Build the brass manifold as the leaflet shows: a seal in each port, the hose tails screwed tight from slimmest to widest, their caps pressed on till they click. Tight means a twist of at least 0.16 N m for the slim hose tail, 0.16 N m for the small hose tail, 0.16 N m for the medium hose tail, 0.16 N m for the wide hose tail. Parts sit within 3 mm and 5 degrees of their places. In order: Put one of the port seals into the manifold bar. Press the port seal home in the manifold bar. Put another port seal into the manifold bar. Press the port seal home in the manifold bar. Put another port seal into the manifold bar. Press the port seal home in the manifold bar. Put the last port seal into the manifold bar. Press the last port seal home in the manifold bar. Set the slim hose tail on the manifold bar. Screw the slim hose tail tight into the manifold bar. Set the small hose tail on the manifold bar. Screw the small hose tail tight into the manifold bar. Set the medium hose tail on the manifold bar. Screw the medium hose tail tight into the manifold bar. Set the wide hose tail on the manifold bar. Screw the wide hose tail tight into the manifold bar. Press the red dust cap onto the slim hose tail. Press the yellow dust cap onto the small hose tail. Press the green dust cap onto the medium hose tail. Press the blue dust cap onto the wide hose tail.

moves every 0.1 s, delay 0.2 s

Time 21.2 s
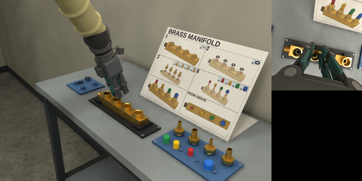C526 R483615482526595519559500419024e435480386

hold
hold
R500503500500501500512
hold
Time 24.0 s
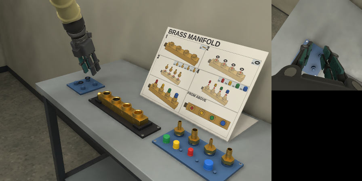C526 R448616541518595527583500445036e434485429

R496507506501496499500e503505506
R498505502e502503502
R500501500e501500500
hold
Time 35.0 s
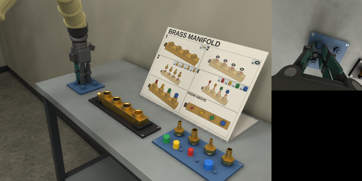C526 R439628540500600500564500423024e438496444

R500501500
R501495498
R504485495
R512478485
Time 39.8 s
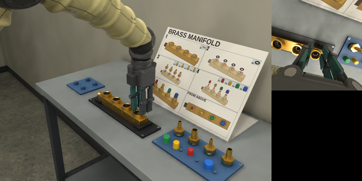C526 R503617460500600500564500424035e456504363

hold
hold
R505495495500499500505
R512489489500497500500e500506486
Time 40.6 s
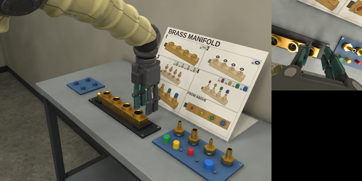C526 R508614455500600500570500428042e456506358

R538499467499479499500e508525477
R538500467499479499500e506523480
R538500467499478499500e506522484
R537500468499479499500e506521486
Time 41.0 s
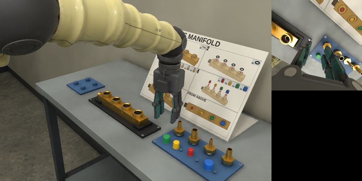C526 R525613441500600500588501453042e460517346

R536499468499479499500
R534500470499479499500
R528500476499479499500
R522500481499479499500
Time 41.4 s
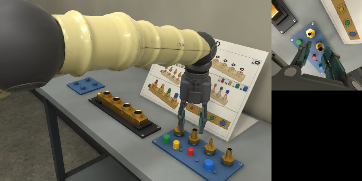C526 R542614427500600500599500484042e462526340

R515501487499484499500
R509501493500490499500e503508498
R504500498500495500500e502506498
R500500500
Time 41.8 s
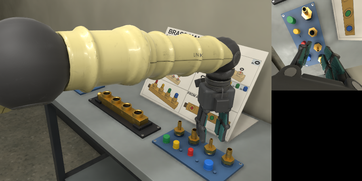C526 R552614418500600500599500513042e464531338

hold
hold
hold
hold
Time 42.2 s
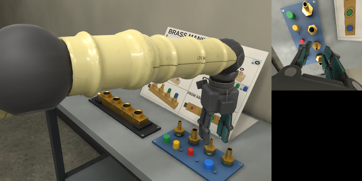C526 R553615417499600500598501517042e465533338

hold
hold
hold
R499499500500499499500
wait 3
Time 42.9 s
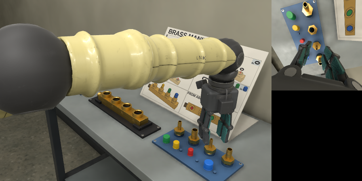C526 R553615417500600500598500517042e465533337

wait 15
R499506502
R498513503
R498517503
R499517502
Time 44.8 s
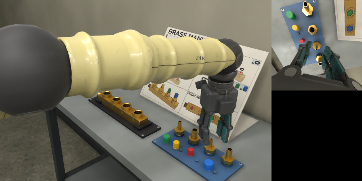C526 R553615417500600500598500518042e465533338

R499515501500501500500
R499512500
R499507500
hold
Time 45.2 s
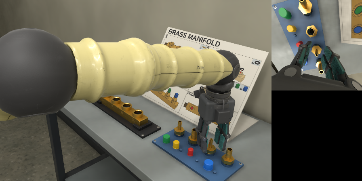C526 R552623418500600500598500517042e466534339

hold
hold
hold
R499499501500500500478
hold
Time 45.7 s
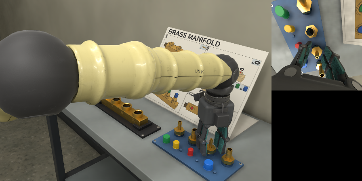C526 R552625418500600500599500517042e466535339

hold
hold
R500499500
hold
hold
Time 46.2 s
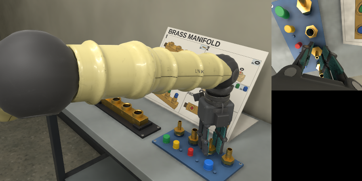C526 R552625418500600500599500517030e466535339

hold
R499487500e498498498
R497474502500498500500e496495497
R490464508500491500500e494491497
R480464517499483500500e493488498
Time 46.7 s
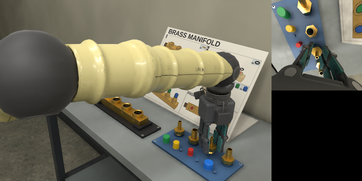C526 R553622418500600500598500517030e466535338

R469474528499476500500e495490500
R461488536499471500500e498494502
R459496539500468500500e500496504
R459498539500468500500e501497505
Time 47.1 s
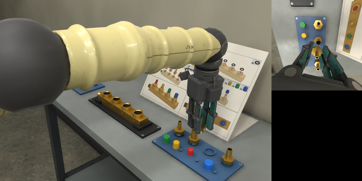C526 R543610426500600500589500545030e463530338

R459500537500468500500e503499507
R459501536500468501500e503498509
R460501535500468501500e503496512
R459501537500468500500e504495515
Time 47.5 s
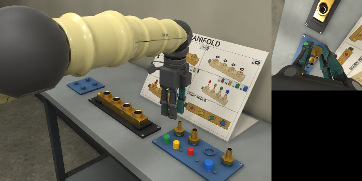C526 R525609443501600499558500582030e464528340

R459500538500468500500e505494518
R459499538500468500500e505493520
R459500538500468501500e505494522
R458500538501467501500
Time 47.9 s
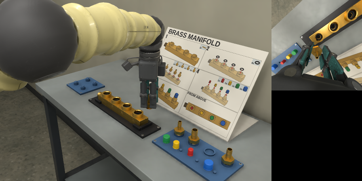C526 R507609458501600499513501599030e465525347

R458501538501468500500
R459500537500468500500
R460500537500468500500e506495530
R462500535500469500500e506498529
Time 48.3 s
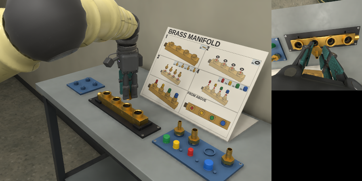C526 R489610475501600500465500594030e467522358

R467500530500471501500e505499526
R473500524500474501500e504500521
R482500517501481500500
R489500510501488500500
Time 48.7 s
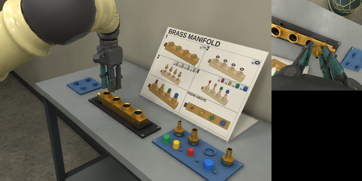C526 R474610488500600499427501568030e469519371

R495499505
R498500502500498500500
hold
R500499500500500500500
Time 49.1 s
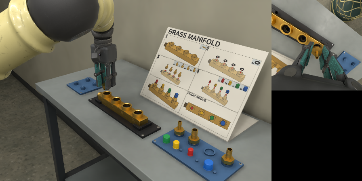C526 R470610492500600500417500556030e470519375

hold
hold
hold
hold
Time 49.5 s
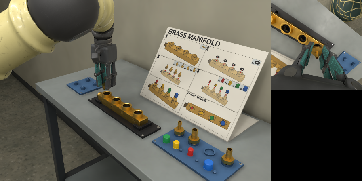C526 R470610492500600500417500556030e470519375

hold
R499507500
R499515500
R499516500
R499511500500504500500
R499505499500522501500e498496504
R499504500500542501500e494490505
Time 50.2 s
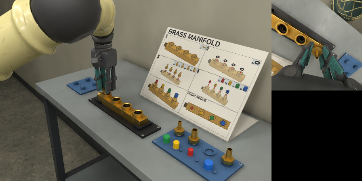C526 R470615492500600501417500556030e471521376

R499504500500551501500e491485507
R499504500500554501500e490483508
R499504500501555502500
R499504500501555502500
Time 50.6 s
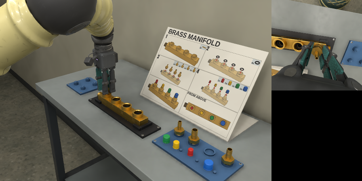C526 R470615492501600500455500589030e468516378

R499504500501556501500
R499504500500556501500e484477513
R499504500500556501500e484478514
R499504500501556502500
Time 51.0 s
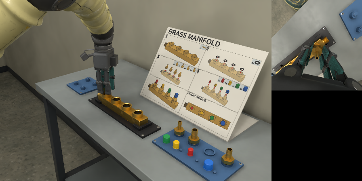C526 R470615492500600501536499593030e462506383

R499503500501555502500
R499503500500556501500e476474522
R499503500500556501500
R499503500500556501500
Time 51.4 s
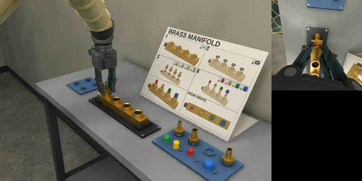C526 R470616492500600501589500546030e453496389

R498503500500556501500
R498503500500556501500e470478530
R498503500501557501500
R498503500501556502500
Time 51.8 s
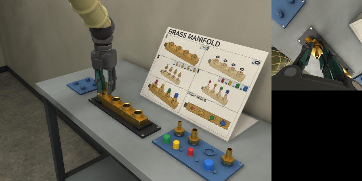C526 R470616492500600500590500455030e441484400

R498503500501556502500
R498502500500555501500e466487536
R498502500500556501500
R498502500500556501500
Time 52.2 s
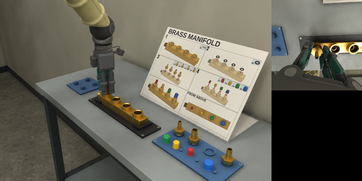C526 R470616492500600501526501403030e427476414

R498502500500556501500e467495538
R498502500501556501500
R498502500501556501500
R498502500500556501500
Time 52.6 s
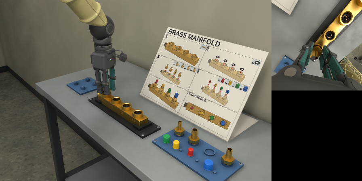C526 R470616492500600500446500416030e412472429

R498502500500556501500e468505539
R498502500500556501500
R498502500500552501500
R498502500500549501500e478510529
